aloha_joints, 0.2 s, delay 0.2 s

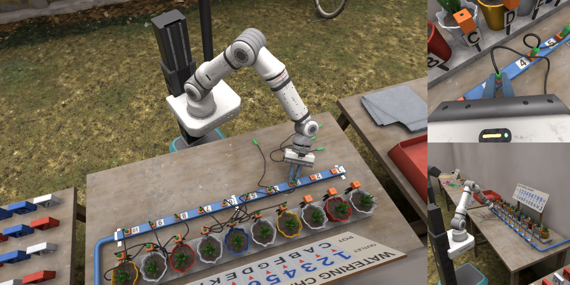R joints -21 34 103 -64 46 117, 659 75 65, 46 -52 -72, -75 -66 0, 11. Torso joints 407. Base. Camera 802 -364 969, -45 26 -85, 56 83 -5
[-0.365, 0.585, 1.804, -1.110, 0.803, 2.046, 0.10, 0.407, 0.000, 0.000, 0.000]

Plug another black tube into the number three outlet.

[-0.368, 0.583, 1.808, -1.122, 0.808, 2.057, 0.00, 0.407, 0.000, 0.000, 0.000]
